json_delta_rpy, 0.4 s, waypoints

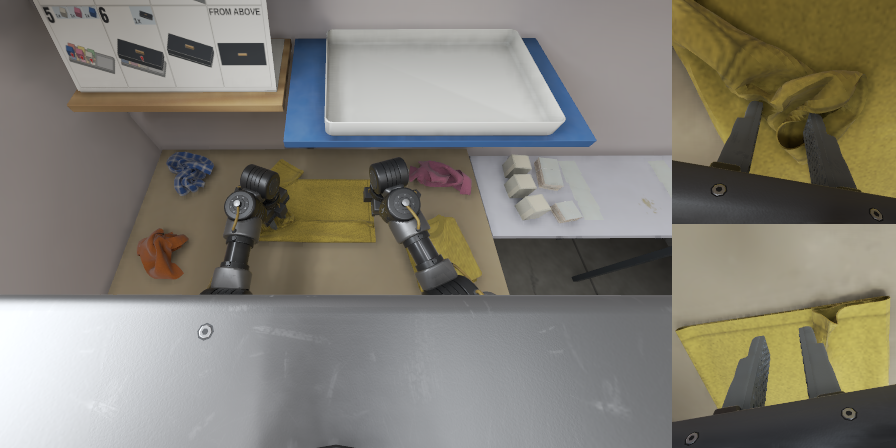R 507 -120 832, 17 0 -99, -99 0 -17, 26. L 480 185 792, 0 0 -100, 87 -50 0, 36. Base. Head 0 64. Camera 112 0 1519, 44 0 -90, 0 -100 0

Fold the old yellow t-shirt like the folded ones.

{"right": {"position": {"x": 0.0, "y": -0.2, "z": -0.3}, "rotation": {"roll": 0.0, "pitch": 0.1, "yaw": 0.0}}, "left": {"position": {"x": -0.1, "y": 0.0, "z": -6.6}, "rotation": {"roll": 0.0, "pitch": -0.1, "yaw": 0.1}, "grip": 0.27}, "base": {"forward": 0.1, "left": 0.0, "turn_left": 0.0}, "head": {"pan": 0.0, "tilt": -0.1}}
